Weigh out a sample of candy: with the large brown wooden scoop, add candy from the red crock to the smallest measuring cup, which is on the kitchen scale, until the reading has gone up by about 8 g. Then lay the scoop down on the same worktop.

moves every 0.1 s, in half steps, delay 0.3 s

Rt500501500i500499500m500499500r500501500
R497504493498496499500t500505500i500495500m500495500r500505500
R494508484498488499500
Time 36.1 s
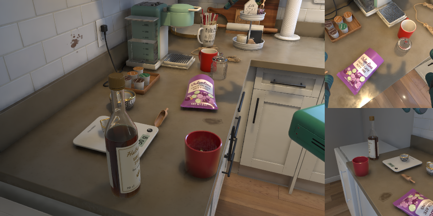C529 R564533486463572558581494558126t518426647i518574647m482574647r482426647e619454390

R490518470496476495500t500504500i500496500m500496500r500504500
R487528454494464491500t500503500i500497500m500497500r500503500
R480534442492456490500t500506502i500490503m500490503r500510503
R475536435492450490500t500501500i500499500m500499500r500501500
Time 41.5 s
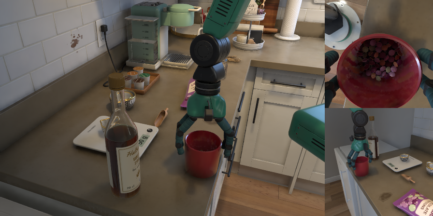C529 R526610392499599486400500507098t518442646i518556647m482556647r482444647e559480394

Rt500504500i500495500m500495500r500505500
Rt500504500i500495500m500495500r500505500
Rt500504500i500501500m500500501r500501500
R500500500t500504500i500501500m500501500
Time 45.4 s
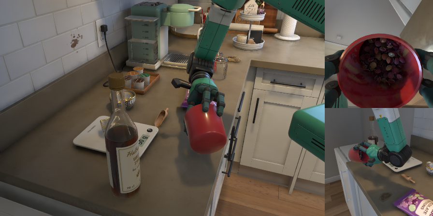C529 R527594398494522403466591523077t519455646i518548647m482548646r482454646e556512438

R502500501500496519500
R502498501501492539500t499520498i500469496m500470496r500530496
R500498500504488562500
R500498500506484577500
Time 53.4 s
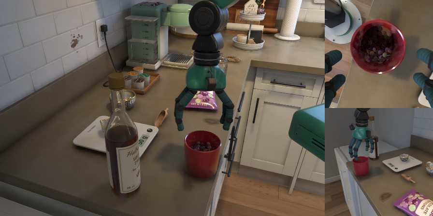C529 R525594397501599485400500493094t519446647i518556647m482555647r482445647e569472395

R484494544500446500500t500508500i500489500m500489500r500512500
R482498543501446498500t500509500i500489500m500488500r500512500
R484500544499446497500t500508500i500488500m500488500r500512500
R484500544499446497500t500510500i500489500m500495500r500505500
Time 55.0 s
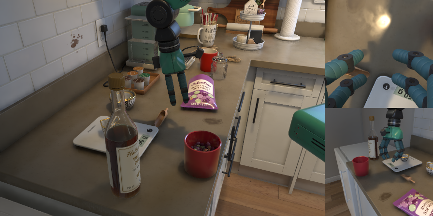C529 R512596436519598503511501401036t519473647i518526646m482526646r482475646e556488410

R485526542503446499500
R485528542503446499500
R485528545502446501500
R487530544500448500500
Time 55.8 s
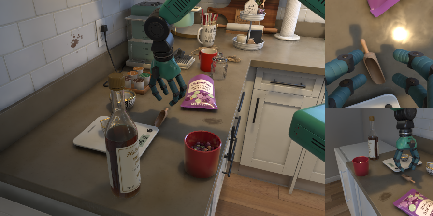C529 R505606455511598517579502439037t519473647i518526646m482526646r482474646e551498418

hold
R498500499
hold
R500500500
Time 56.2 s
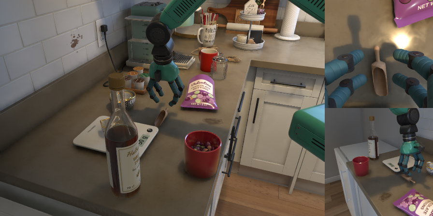C529 R504610460507598520591502458037t519473647i518526646m482526646r482474646e551501420

R499510502498500499500
R499522502496502495500
R498532503497504493500
R498536503497504493500
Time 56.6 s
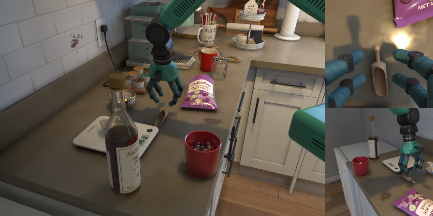C529 R504610460507598520591502458037t519473647i518526646m482526646r482474646e551501420

R497534501498502496500
R500530500
R500526500
R500520500
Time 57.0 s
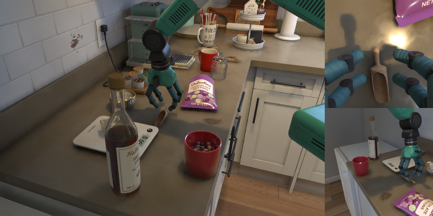C529 R503616461512598517590497456037t519473647i518526646m482526646r482474646e548507422

R500512500
hold
hold
R500500500t500506500i500495500m500496500r500505500
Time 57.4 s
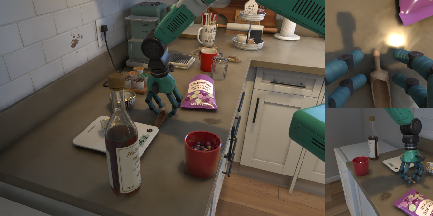C529 R503622461512598517590496456037t519473647i518526646m482526646r482474646e546511423

hold
Rt500506500m500495500
Rt500506500i500495500m500495500r500505500
Rt500506500i500495500m500496500r500504500
Rt500506500i500495500m500496500r500504500
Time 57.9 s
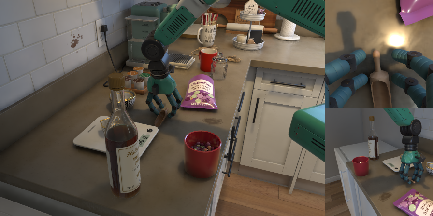C529 R503622461512598517590496456030t519478647i518523647m482524646r482477646e546511423

Rt500506500i500495500m500501500r500499500
Rt500506500i500495500m500501500r500499500
Ri500495500
Ri500495500
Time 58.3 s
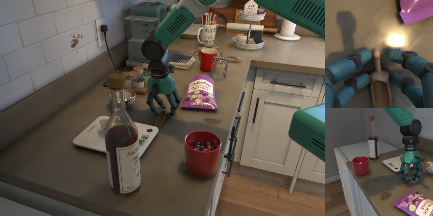C529 R503622461512598517590496456017t519485647i518518647m482520647r482480647e546511423

Rt500502499i500498499m500497499r500504499
Rt500506497i500492497m500490497r500510497
Rt499500500i500498500m500495500r500505500
Rt500502499i500497499m500496499r500504499
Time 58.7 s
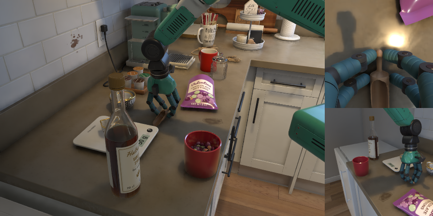C529 R503622461512598517590496456006t519490647i518512647m482521647r482479647e546511423

Rt500504498i500493497m500490496r500510496
Rt500510496i500487494m500484494r500516494
Rt500509496m500484494r500516493
Rr500516494
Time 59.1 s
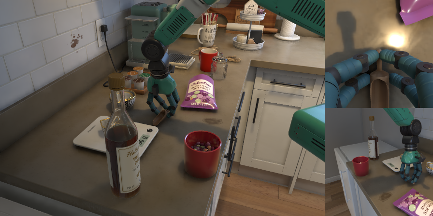C529 R503622461512598517590496456000t518493646i518509646m482520647r482481647e546511423

hold
hold
R500488500
R500472500
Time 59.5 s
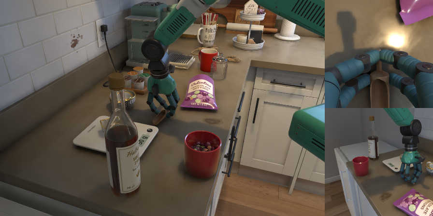C529 R503622461512598517590496456000t519495645i518507645m482519646r482482646e546511423

R500448500
R500432496501504498500
R504424483502516497500
R507428467502528497500
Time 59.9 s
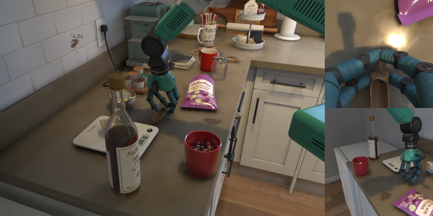C529 R503619461512598517590496456000t519495645i518507645m482519646r482482646e547510422

R510442454503540495500
R512458448505548496500
R511468445506552494500
R512470444504554493500
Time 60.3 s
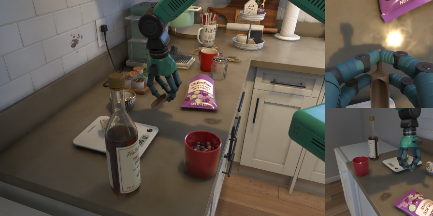C529 R504603456516597516582496443000t519495645i518507645m482519646r482482646e550500418

R512472444504554493500
R514474445504552493500
R514476445503552492500
R513478446502552494500
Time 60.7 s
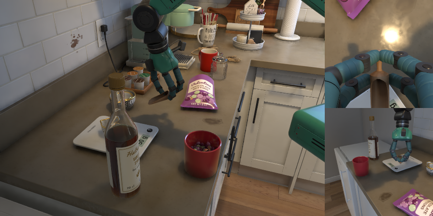C529 R507596444526596512554496416000t519495645i518507645m482519646r482482646e550496412

R511480445502552494500
R514480445501552491500
R514482445499552490500
R514484445498554492500
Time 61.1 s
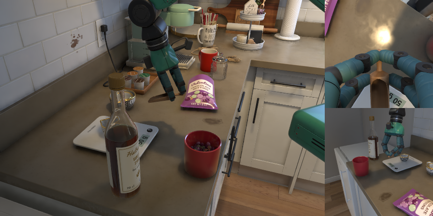C529 R510590432533594503518497402000t519495645i518507645m482519646r482482646e551493408

R514486445500554493500
R514486448500552493500
R514488448497552493500
R514490448494552494500
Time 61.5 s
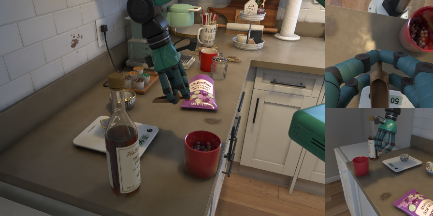C529 R514587420537592490479497402000t519495645i518507645m482519646r482482646e552491405

R514492448494552494500
R515494446495552492500
R515494446494552494500
R517496444494552494500
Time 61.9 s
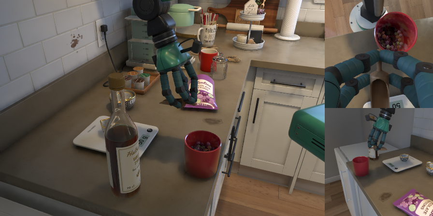C529 R517584408535590474444498417000t519495645i518507645m482519646r482482646e554487404

R517498447493554496500
R517500447493554496500
R517502447493552496500
R517502444494552498500
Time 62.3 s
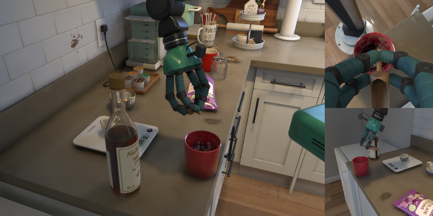C529 R520583395526587459417499445000t519495645i518507645m482519646r482482646e559482402

R517502444494552498500
R516502449492548497500
R513504461494538498500
R507502474496526500500
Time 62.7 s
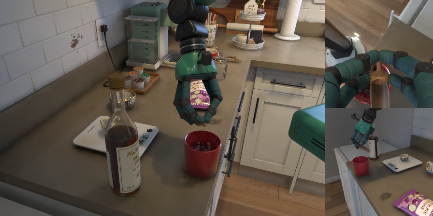C529 R523584383509585448402499481000t519495645i518507645m482519646r482482646e565476400

R504500486498512499500
hold
hold
hold
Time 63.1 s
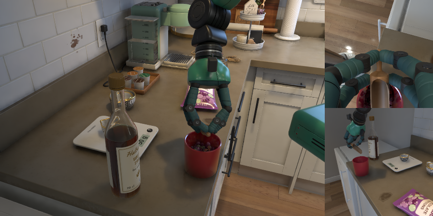C529 R525584376497583444400501506000t519495645i518507645m482519646r482482646e570472397

R501502503492500502500
R500504507483500501500
R499506513470500502500
R499508516462500504500
R501508517457500504500
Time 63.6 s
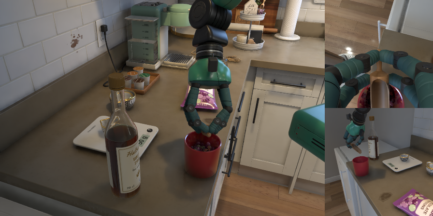C529 R525584375497582443400500506000t519495645i518507645m482519646r482482646e570472398

R501510517457500504500
R499514516457500504500
R501520517457500504500
R502532520462500504500
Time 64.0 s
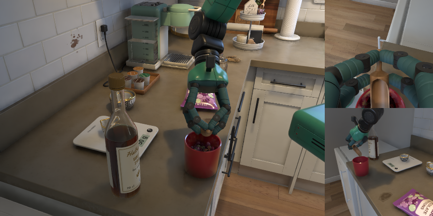C529 R525585378495565424400500506000t519495645i518507645m482519646r482482646e564480409

R502542520466500502500
R501548517473500502500
R500546514480500502500
R501540510
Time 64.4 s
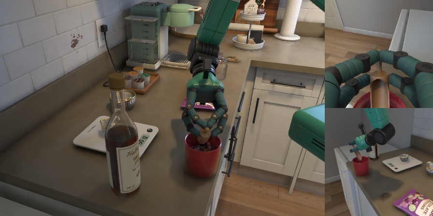C529 R525589381494539408400499506000t519495645i518507645m482519646r482482646e556496422

R501532506502502501500
R501522503514502500500
R502510501525500497500
R501512503534500495500
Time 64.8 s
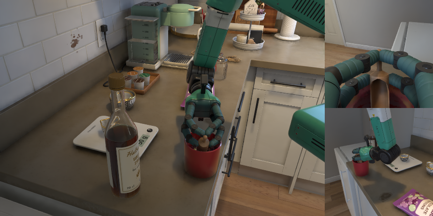C529 R525598384494524403400500506000t519495645i518507645m482519646r482482646e551511431

R500512504534500495500
R501510503528500497500
R500510504523500498500
R500510504514500497500
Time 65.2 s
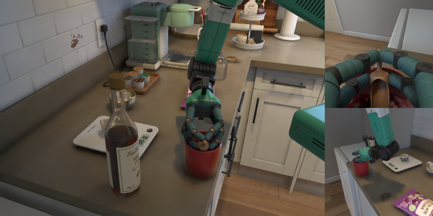C529 R525600385493539408400499507000t519495645i518507645m482518646r482482646e552506428

R500510504
R498506506503500499500
R500504507503500499500
R500506507503500499500
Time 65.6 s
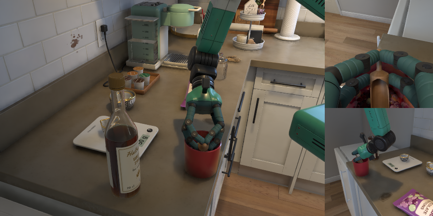C529 R526601385494553415400499506000t519495645i518507645m482518646r482482646e554499423

R500508507
R500506507503500499500
R500504507
R500506507503500499500
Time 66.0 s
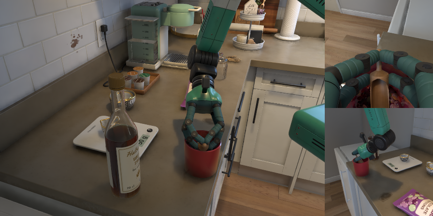C529 R526602386494554416400499506000t519495645i518507645m482518646r482482646e554498423

R500508507
R500506507503500499500
R500502507
R500504507503502499500
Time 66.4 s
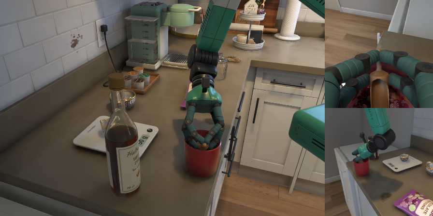C529 R526602386495555417400499506000t519495645i518507645m482518646r482482646e555498423

R498508506
R500506504503500499500
R498506506
R498504506
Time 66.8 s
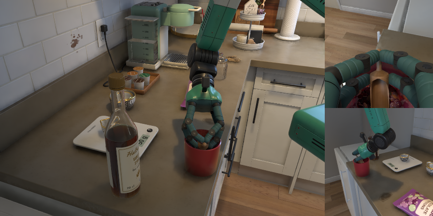C529 R526602387494557418400500507000t519495645i518507645m482518646r482482646e555497423

hold
hold
hold
hold
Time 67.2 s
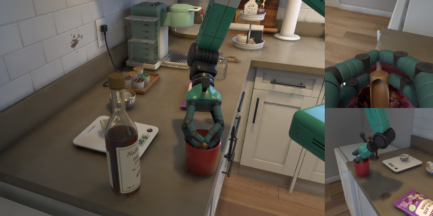C529 R526602387495557418400500506000t519495645i518507645m482518646r482482646e555497423

hold
hold
hold
R501506503510500499500
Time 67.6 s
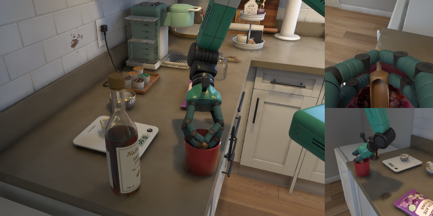C529 R526602387495557418400500506000t519495645i518507645m482518646r482482646e555497423

R501506503517500499500
R499504502527500498500
R500502500533500497500
R499498494534500498500
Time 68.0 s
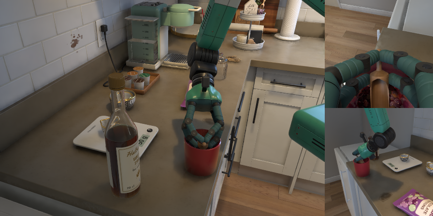C529 R526602387495559420400500506000t519495645i518507645m482518646r482482646e555496422

R499492490535500496500
R500490486535500496500
R500488486534500498500
R499488487527500498500
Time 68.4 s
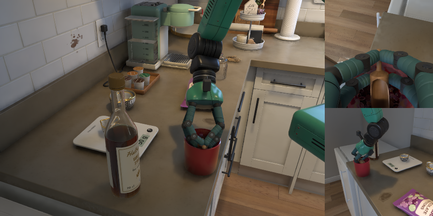C529 R526603387495575434400500506000t519495645i518507645m482519646r482482646e558488414

R498486489520500498500
R498484489513500499500
R499482487510500499500
R501488484517500499500
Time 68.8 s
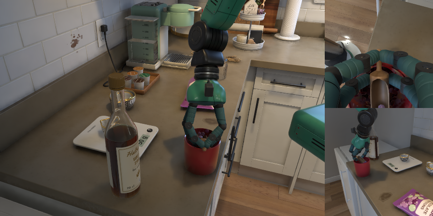C529 R525601385497589454400500506000t519495645i518507645m482519646r482482646e562479402

R498496480527502498500
R497498479534504495500
R495498482532508494500
R490498489530512493500
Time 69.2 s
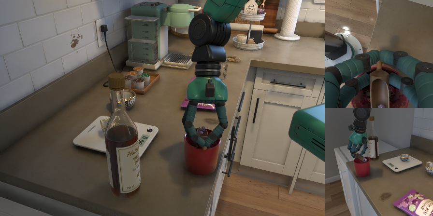C529 R525598383497593463400500506000t519495645i518507645m482519646r482482646e565475396

R488500492530516493500
R488500492532518494500
R489500491529518495500
R490500494529518495500
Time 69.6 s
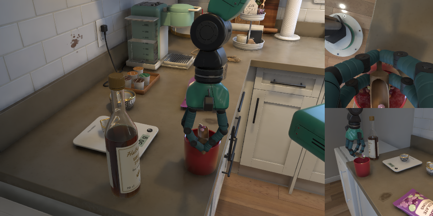C529 R524597380500599486401501512000t519495645i518507645m482519646r482482646e566473385

R489500495529516495500
R489500495525514494500
R493502496519512496500
hold
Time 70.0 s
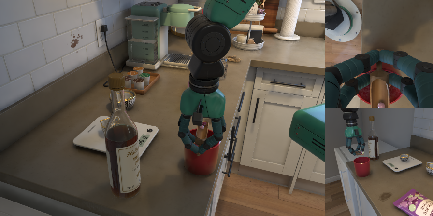C529 R522597379503600508403501525000t519495645i518507645m482519646r482482646e565474377

R500500500
hold
hold
hold
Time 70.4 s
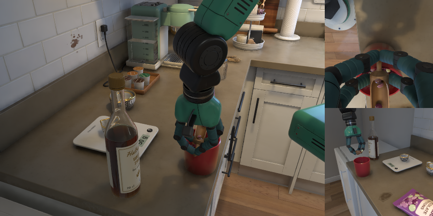C529 R521598378507597521405500532000t519495645i518507645m482519646r482482646e562477372

hold
hold
hold
R500496500493500503500
